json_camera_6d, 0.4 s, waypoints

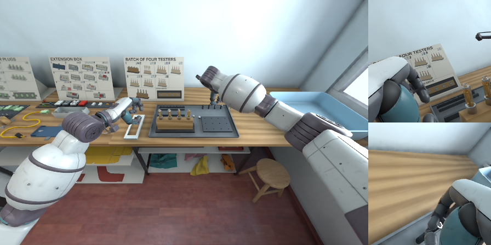R 217 -124 821, 0 70 72, 85 -38 37, 0, tips 24 43 133, 27 70 136, 9 55 84. L -218 -43 624, 40 25 88, -7 97 -24, 10, tips 24 -36 133, 26 -80 135, 9 -54 92. Base. Head 0 45. Camera 545, 0 -71 -71
{"right": {"position": [0.217, -0.124, 0.821], "rotation": [-0.529, -0.607, 0.594, 0.849, -0.379, 0.368], "gripper": 0.000, "thumb": [0.024, 0.043, 0.133], "index": [0.027, 0.070, 0.136], "middle": [0.009, 0.055, 0.084]}, "left": {"position": [-0.218, -0.043, 0.624], "rotation": [0.916, -0.032, -0.400, -0.071, 0.968, -0.240], "gripper": 0.010, "thumb": [0.024, -0.036, 0.133], "index": [0.026, -0.080, 0.135], "middle": [0.009, -0.054, 0.092]}, "base": [0.000, 0.000, 0.000], "head": [0.000, 0.786]}

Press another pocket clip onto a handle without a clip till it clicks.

{"right": {"position": [0.203, -0.152, 0.781], "rotation": [-0.580, -0.578, 0.575, 0.815, -0.412, 0.407], "gripper": 0.000, "thumb": [0.025, 0.049, 0.130], "index": [0.028, 0.065, 0.133], "middle": [0.009, 0.055, 0.079]}, "left": {"position": [-0.218, -0.043, 0.624], "rotation": [0.916, -0.032, -0.400, -0.070, 0.968, -0.240], "gripper": 0.010, "thumb": [0.024, -0.036, 0.133], "index": [0.026, -0.080, 0.135], "middle": [0.008, -0.054, 0.092]}, "base": [0.000, 0.000, 0.000], "head": [0.000, 0.786]}
